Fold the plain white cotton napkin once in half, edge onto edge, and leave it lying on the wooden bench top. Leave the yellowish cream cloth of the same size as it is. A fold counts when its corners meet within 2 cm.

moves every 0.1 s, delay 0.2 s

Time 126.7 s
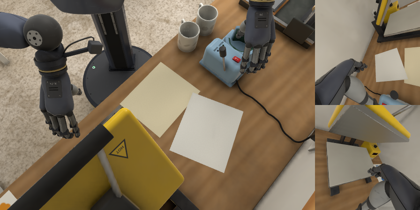C570 R444650298500600500502500400096t515488623i521606624m504606625r487607622l472604602e364605338 L559649344500600500498500600096t515512623i521394624m504394625r487393622l472396602e571655425

hold
Rt507504501i500503499m500501500
Rt537527501i501509496m500509499r500504499
Rt558557487i503525486m500522495r499513495l497504497
Rt550581467i505530479m500538483r497528485l494509493
Rt509587453i504527478m500535479r496531480l490516486
Rt485560464i503516485r496521484l491516485
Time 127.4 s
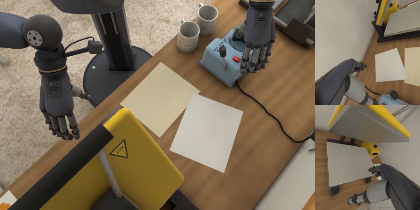C570 R444650298500600500502500400088t553513623i522615620m504617624r487612620l471605602e364605338 L559649344500600500498500600096t515512623i521394624m504394625r487393622l472396602e571655425

Rm501509491r498511489l494511489
Rt487510495r499504495l497505494
Rt493504499l499503496 Lt500499500i500501500m500501500r500501500
Rt495503500i500501498l499503497 L497504490500495500500t500491501i500509501m500509500r500509500l500507504
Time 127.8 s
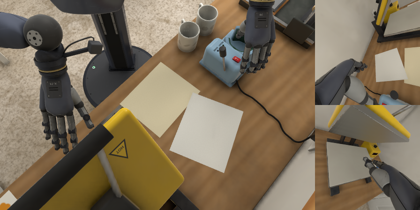C570 R444650298500600500502500400033t563599577i526642599m504652603r483643600l462620589e364605338 L559649344500600500498500600096t515512623i521394624m504394625r487393622l472396602e571655425

L493510474501488501500t500488501i500513501m500512500r500512500l500509505
L490515464502484501500t500485501i500514501m500512500r500512500l501509504
Rt499501499i500500499 L490517462501483501500t500487500i500512500m500512500r500512500l501510504
Rt501500499i500500499l500499501 L490518463501482500500t500496500i500499500m500503500r500507500
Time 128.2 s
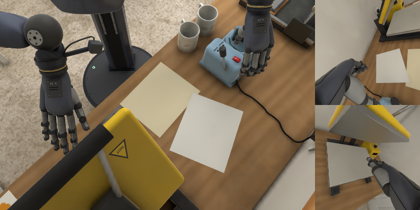C570 R444650298500600500502500400029t556603576i527642599m505653602r483645597l460623585e364605338 L557651339499600501489499599087t515504624i521403625m504402625r488401622l472401605e572651423

Rt501500499l500499501 L490519464501482500500t500486500i500506500m500504500r500507500l500507502
Rt500500499i500501499 L491521465500482501500t500496500i500504500m500504500r500503500
Ri500504495 L491523465500482501500i500503500m500505500r500503500
L491525466501482501500t500499500i500500499m500501500r500502500e488451461
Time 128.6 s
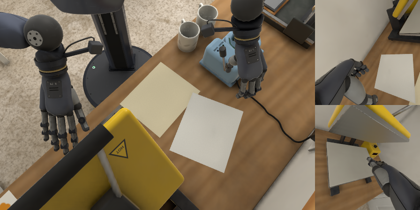C570 R444650298500600500502500400027t556603575i526639602m505653602r483645597l460623585e364605338 L553659323498600504464496593066t515492625i521411626m504410625r488413622l473412609e575632416

L492526467501482501500t501484498i500507499m500503499
Ri501503496 L492528469501482501500t500501500i500500499m500501500
L492529471501482501500i500500501m500502500
L492531472500482501500i500498501
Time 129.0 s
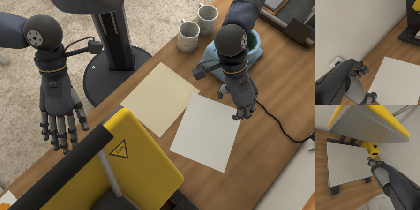C570 R444650298500600500502500400028t555604574i526640601m505653602r483645597l460623585e364605338 L550670308496600505441494581053t515484624i521417625m504415625r488416622l473414610e570611400

L493532474500482501500
Ri500503496 L493534476501482501500
L494535478501482500500t500501500e469501456
L496526485501487500500e476502469
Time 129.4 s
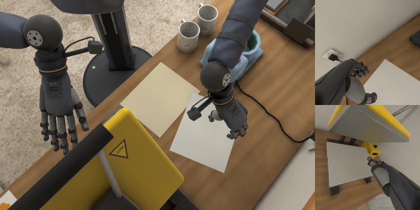C570 R444650298500600500502500400028t556604574i527640601m505653602r483645597l460623585e364605338 L547684296493600505422491562057t515489624i521417626m504416625r488416622l473414610e560604379

L498511493e490503487
Le499500499
hold
hold
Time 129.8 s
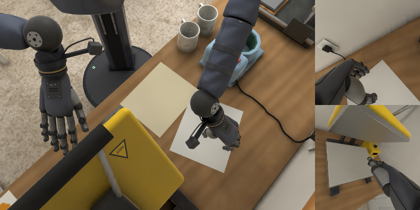C570 R444650298500600500502500400028t556604574i526640601m505653602r483645597l460623585e364606338 L545695289491599505412490546058t515490624i521417626m504417625r488416622l473414610e551606366

L500506500
L499515500
L500522500
L500523500
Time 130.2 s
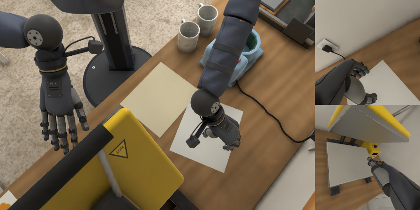C570 R444650298500600500502500400028t556604574i526641601m505653602r483645597l460623585e364605338 L545695289491599505412490546058t515490624i521417626m504417625r488416622l473414610e551606366

L500521501
L500518500e495505493
L500514500e492501492
L500511500e492497494
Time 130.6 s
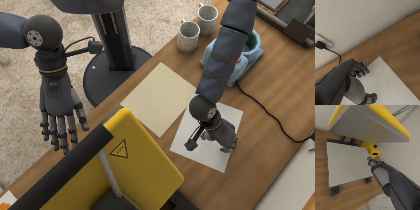C570 R444650298500600500502500400028t556604574i526641601m505653602r483645597l460623585e364605338 L545705289491599505412490546058t515490624i521417626m504417625r488416622l473414610e550610363

L500506500e495498496
hold
Li501499500
hold
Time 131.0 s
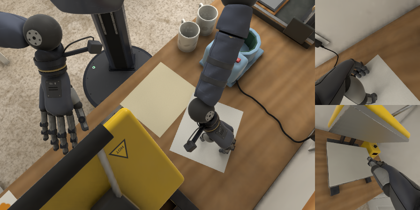C570 R444650298500600500502500400028t556604574i526641601m505653602r483645597l460623585e364605338 L545709289492600504412491546058t515490624i521417626m504417625r488416622l473414610e547609360

hold
L494504495501505501500
L486503487501512501500
L481503482501517501500i501498500
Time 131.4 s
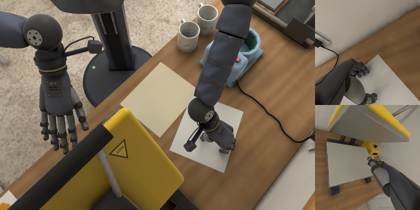C570 R444650298500600500502500400028t556604574i526641601m505653602r483645597l460623585e364605338 L545709289492600504412491546057t515490624i521418625m504417625r488416622l473414610e547609360

L479503480501519501500
L484503485501515501500
L492503493
hold
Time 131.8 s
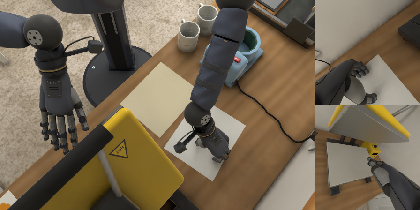C570 R444650298500600500502500400028t556604574i526641601m505653602r483645597l460623585e364605338 L539709282493600506424491564058t515490624i521416625m504417625r488416622l473414610e543609357

Lm499499501
Li501500500e495496498
R510506505500496501500 L499498501
R525515514499489501500 L499491501
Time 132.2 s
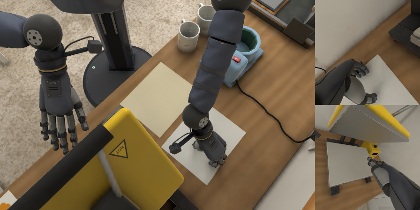C570 R444650298500600500502500400028t556604574i526641601m505653602r483645597l460623585e364605338 L537709280493600506428491568058t515490624i521416625m504417625r488416622l473414610e542609355

R536523519499484502500 L505481503500500500500e514495513
R539526520499483502500 L512471508499499499500i499500500m501501499e520491520
R538528517499483502500 L519472515498498498500
R535531514499483502500 L525479520498498498500
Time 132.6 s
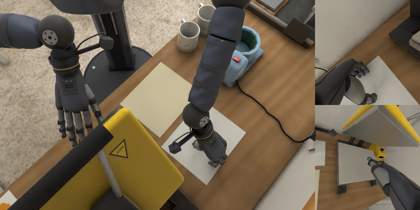C570 R453656303498600499516499401028t556604574i526641600m505653602r482645597l460623585e369608337 L537705281493600507428490569059t515490624i522416625m503416626r488416622l473414610e542606357

R533534509499484502500 L529487522499498498500
R532537505499484502500 L531492523499497498500
R531539502499483501500 L533496523499497498500e517495525
R528540499499483501500 L533498524498498498500e517497526
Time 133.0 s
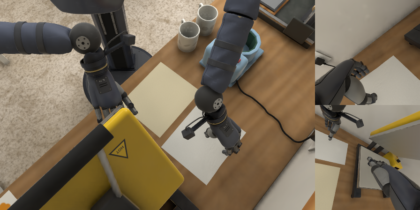C570 R468669309495600497540499408028t556604574i526641600m505653602r482645597l460623585e380614334 L547695289496600504426494567058t515490624i521416625m504417625r488416622l473414610e551601368

R525540496499483501500 L532500524498498498500
R523541493499484502500e515542499 L532501524499498498500e511504515
R521543490499484502500e512556502 L524501518499498499500e513505521
R519544487499483501500e512556506 L510500508e509506513
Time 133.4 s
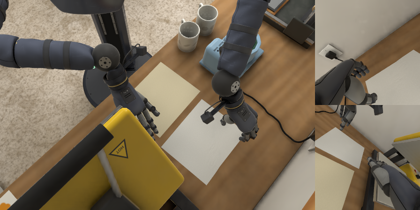C570 R481686309493600494562499422028t556604574i526641600m505653602r482645597l460623585e389625333 L562694299499600501423498564058t515490624i521416625m504417625r488416622l473414610e559601380

R512532489498488501500e509536506 Le503503503
R504515494499495500500
L499500500
hold
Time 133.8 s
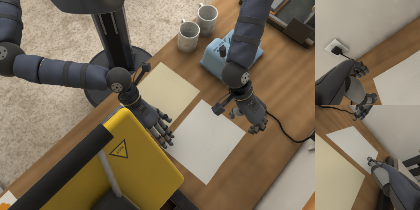C570 R489703305492599491578501438028t556604574i526641600m505653602r482645597l460623585e394645335 L568695304499600500422499562058t515490624i521416625m504417625r488416622l473414610e563602386

hold
hold
R509506492 L501510499500501500500
R518511485 L502520499500502500500
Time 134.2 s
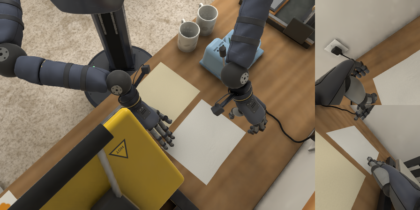C570 R489704305492599491579500438028t556604574i526641600m505653602r482645597l460623585e394646335 L568695304499600500422500562058t515490624i521416625m504417625r488416622l473414610e563602386

R522514482 L503524498500502500500
R520515482 L503524498500502500500
R512516489 L502521499
R504517497 L500517500
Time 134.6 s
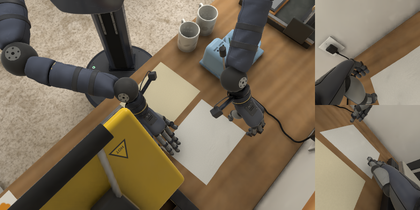C570 R496708299492599491579501438028t556604574i526641600m505653602r482645597l460623585e402648338 L568701303499600500423499564058t515490624i521416625m504417625r488416622l473414610e563605383

R499516500 L499512500
R499513500 L499508500
R500507500 L499504500
Ri500500499 L500503501
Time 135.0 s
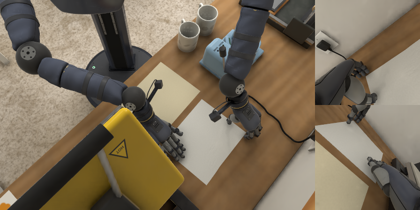C570 R499715297492599491579501438028t556604574i526641600m505653602r482645597l460623585e408651340 L569709303500600500424499565058t515490624i521416625m504417625r488416622l473414610e562609380

Ri501501498
Rm500499502
Ri502501497 Lm500499501
Ri502501497 L500504501i500501500
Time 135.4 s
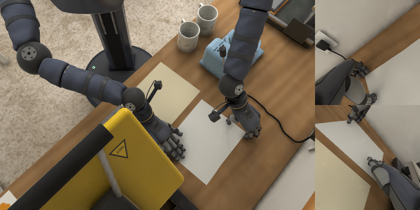C570 R499716297494599490579499438029t556604574i526642599m504654601r482645597l460623585e408652341 L569710303500600500424500565058t514489624i521416625m504417625r488416622l473414610e562609379

Ri502501496m500498502 Lt501501500
Ri502502495 L500505501m499499501
Ri501503495
Ri499501500m500497503 Lt502501500
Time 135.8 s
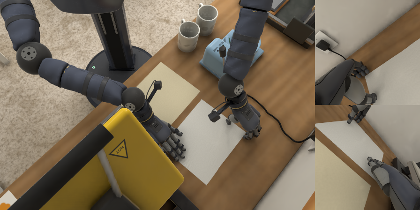C570 R499716297494599490579499438030t556604574i527643598m504655601r482645597l460623585e408652341 L569710303500600500424500565057t514489624i521417625m504417625r488416622l473414610e562609379

Rm500497504
hold
Rm501496505
Lt501496500i500504500m500504500r500504500l500503500
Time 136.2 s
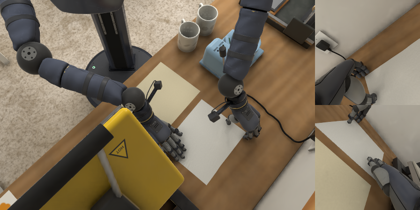C570 R499716297493599490579499438031t556604574i527644596m504655600r482645597l460623585e408652341 L569710303500600500424500565058t515490624i521417625m504417625r488416622l473414610e562609379

Rm501495505 L500505502t501495500i500505500m500505500r500505500
L499506503500500500500t500495500i500505500r500505500l500503499
Rm501495505 L498506504t500495500i500505500m500505500r500505500l500503499
L498506504t501495500i500505500m500505500r500505500l500504500
Rm501496505 L499506503t501496500i500505500m500505500r500505500l500506500
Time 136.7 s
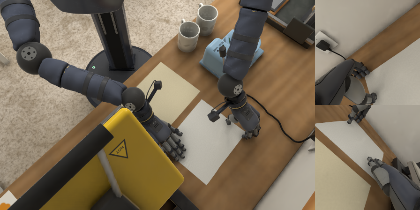C570 R499716297493599490579499438030t556604574i527644597m504654601r482645597l460623585e408652341 L568710303500600499424501565052t514488624i521422625m504420625r488421622l473417610e562609379

L499506503t501496500i500505500m500505500r500505500l500506500
L498506504m500505500r500505500l500505500
Rm501495505 L498506504t501496501i500505500m500505500r500505500l500505500
L498506504t501497501i500505500m500505500r500505500l500505500
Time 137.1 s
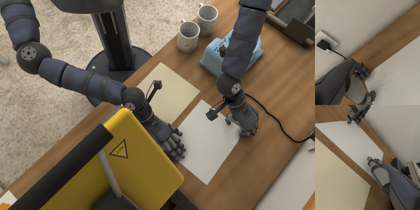C570 R499716297493599490579499438030t556604574i527644597m504654601r482645597l460623585e408652341 L567710304500600499424501565042t514483624i521426625m504426625r488427622l473424609e562609380

L498506504t501497501i500505500m500505500r500505500l500505500
L498506504t501497500i500505500m500505500r500505500l500505500
Lt501497500i500505500m500505500r500505500l500505500
L498506503t500497500i500506500m500505500r500505500l500505500
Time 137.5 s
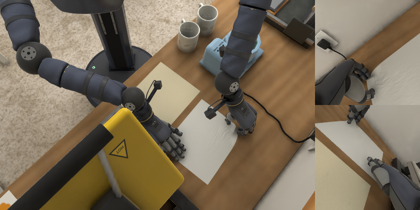C570 R499716297494599490579499438030t556604574i527644597m504653602r482645597l460623585e408652341 L566710305500600499424501565031t514477624i521431625m504432625r488433622l472430609e563609381

L497506504t500496500m500505500r500505500l500505500
Rm501496506 L497506505t500496500i500508499m500505500r500505500l500505500
L498506505t501496500i500508499m500505500r500505500l500505500
L498506504t501496500i500508499m500505500r500505500l500505500
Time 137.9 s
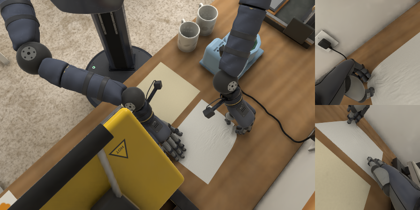C570 R499716297494599490579499438030t556604574i527644597m504653602r482645597l460623585e408652341 L565709305501600499424501565023t514473624i521433626m504439625r488440622l472436609e563609381

Rm501496504 L498506504t500497501i500506500m500505500r500505500l500505500
Rm501497503 L497506504t500497501i500506500m500505500r500505500l500505500
L498505504t500497501i500507500m500505500r500506500l500505500
Rm501495505 L500499503t500495500i500509499m500506500r500506500l501505500
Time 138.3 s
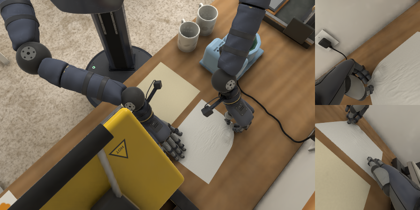C570 R499716297494599490579499438030t556604574i527644597m504654602r482645597l460623585e408652341 L564710306501600499424501565010t515468624i521440626m504445625r488446622l472443609e563609382

L502492502t500494500i500509499m501506500l501505500
L500483501501499499500t500493499i500507498
L495478504500498497500t500493499i500506498
L489477508500497495500t500494498i500503499m500503498
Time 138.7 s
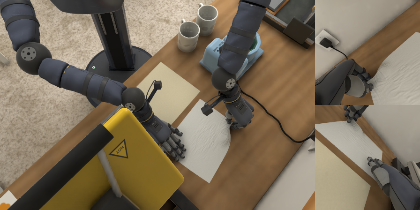C570 R499716297494599490579499438030t556604574i527644597m505654602r482645597l460623585e408652341 L564708307500600499424501565000t515464625i521448626m504451626r488453622l472449609e564608383

Rm500495505 L485479512500496493500t501490497i499505498m500505497
L481485515500496492500t501486495i499507497m500506496
L479492517500496493500t501484495i499508497
L478501518500496493500
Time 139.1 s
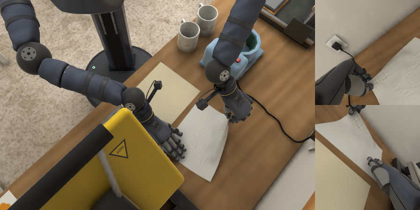C570 R499716297494599490579499438030t556604574i527644597m505653602r482645597l460623585e408652341 L560698311507600499422506562000t515463625i522449626m504451626r488453622l473451609e563603386

L478508518499496494500m500502500
L480516516498496495500
L484521514498497496500
L488524510498498497500e488511476
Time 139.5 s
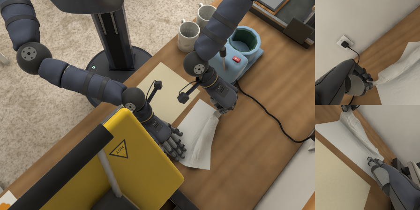C570 R499716297494599490579499438030t556604574i527644597m504653601r482645597l460623585e408652341 L551698318518598499419515557000t515460624i522448626m504455624r488453622l473451609e560601381

Rm501495506 L492523506499499498500m501502499
L496514502
L500505501
L501501500500500500500
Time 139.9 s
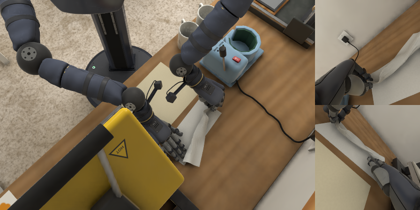C570 R499716297494599490579499438030t556604574i527644597m504653601r482645597l460623585e408652341 L546707323523597497418521554000t515460624i522448626m504455625r488453622l473451609e556606371

hold
R499503500
L500499499t502490496i499508497m500500499r500498500l499499500
L501497499t501500499i499498500m499490502r499491501l497491501
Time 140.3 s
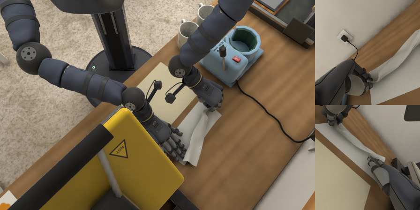C570 R499716297494599490579499438030t556604574i527644597m504653602r482645597l460623585e408652341 L546708323523597497418521553000t515460624i522448626m504455625r488453622l473451609e555606370

L502496499t501514500i499486500m499480503r499480502l498481501
L502495499t500520500i499478500m499474501r499473501l501476500
R499500500 L502494498t500519500i500481499m500480499r501481499l502482499
R499494500 L503492498m501488499r501492498l502491499
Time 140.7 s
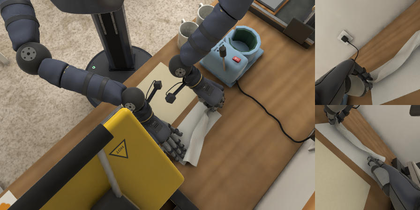C570 R499716297494599489579498439030t556604574i527644597m505653602r482645597l460623585e408652341 L546707323523597497418521554002t515462624i521444626m504446626r487444623l470442610e556606371

R499487500 L504488497501500502500t500504500i500497499r501498499l501496499
R500482500m500497503 L504480495503500507500
R500483501m499503497 L503474491505501512500r500499500l500499500
R500488501m499504495 L502476485506501515500
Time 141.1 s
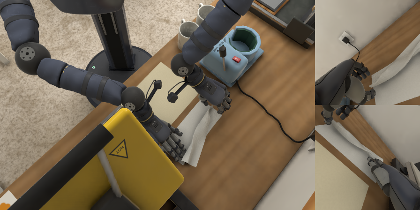C570 R499714296493599490579500438028t556604574i527644597m505649607r482645597l460623585e407651340 L547704322522598498418520554040t515481624i521426625m504426626r488426622l472424609e557604375

R496494504 L503482478506501515500
R487500512m500502498 L503489472506501514500
R477504518m500501499e468513495 L502495469506501514500
R474504521e466518497 L500499469506501514500
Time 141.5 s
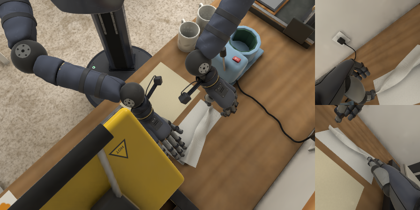C570 R498708298493599491579500438029t556604574i527644597m504652603r482645597l460623585e406648339 L548694316502600505417498555041t515481624i521426625m504425626r488425622l472423609e561600384

R478506519 L500501475505501512500
R489512511 L500501487502501507500
R498517503
R500516501 L501500500
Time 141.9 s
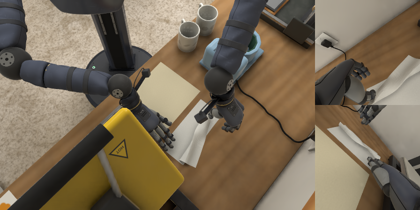C570 R488710305493599491579500438030t556604574i527644597m504653602r482645597l460623585e393653337 L548693304482597514420477555041t515481624i521426625m504425626r488425622l472423609e559601379

R500511501
R499505500
R499503500
hold
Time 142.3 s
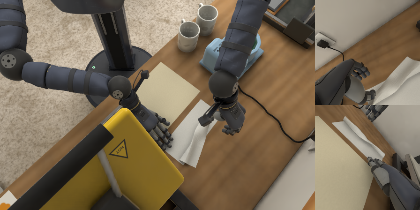C570 R488716306493599491579500438030t556604574i527644597m504654601r482645597l460623585e393656338 L548693303480597514421475556041t515481624i521426625m504425626r488425622l472423609e559602379

Rm500498503
Rm500497504
L499500501t500503500i500497500m500497499r500497500l500497500
L493502506502500503500t500511500i500489500m500489499r500489500l500489500
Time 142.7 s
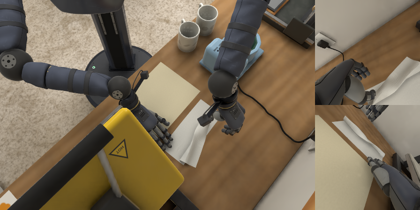C570 R488716306493599490579499438031t556604574i526644597m504655600r482645597l460623585e393656338 L548693303480597514421475556041t515481624i521426625m504425626r488425622l472423609e559602379

Rm501496505 L485505511505500506500t500514500i500486500m500486500r500486500l501488500
L485514511506500508500
Rm501495505 L490523507506500508500i500495500
Rm501495505 L495524503504500505500l499498499
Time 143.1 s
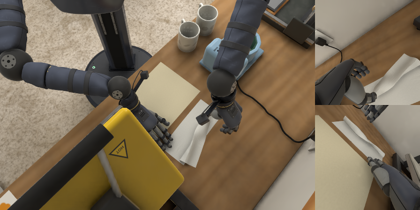C570 R488716306493599490579499438031t556604574i526644597m504655600r482645597l460623585e393656338 L545694305476595517422470555060t515490624i521416625m504416625r488415622l472413609e559602379

L496519501
Rm500495506 L494513501
L491508503500500500500l500501500
Rm501495506 L487504504l501502501
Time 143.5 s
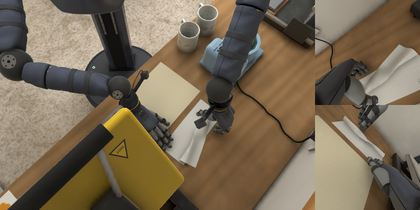C570 R488716306493599490579499438030t556604574i526644597m504654601r482645597l460623585e393656338 L541703307468592522425461553070t515496624i521411625m504411625r487411622l472409608e559606376

Rm501494506 L485501504
L484496504
Rm501494506 L483491505l500498499
R499502500 L482489505
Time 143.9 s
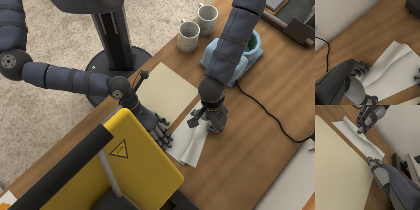C570 R488716306493599490579499438030t556604574i526644597m504654601r482645597l460623585e393656338 L536705309468592522425461553070t515496624i521411625m504411625r487411622l473410609e558606374

Rm501494507 L480489506
L479490506l500500501
Rm500494507 L478494506l500500501
L477500506
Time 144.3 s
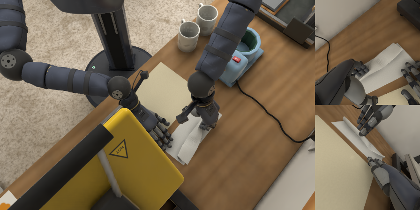C570 R488716306494599490579499438030t556604574i526644597m505654601r482645597l460623585e393656338 L528701311468592522424461553070t515496624i521411625m504411625r487411622l473409608e556603374

L477507506
L477508506l500499500
L478505506
L488489503499500499500
